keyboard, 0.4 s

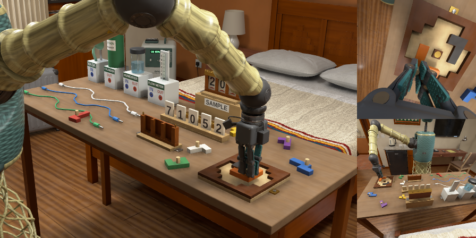R 211 596 1174, 0 100 1, 68 0 73, 8. Camera 665, 1 36 93, 100 -1 0

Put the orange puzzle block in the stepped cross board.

> a1 f7 s1 x8
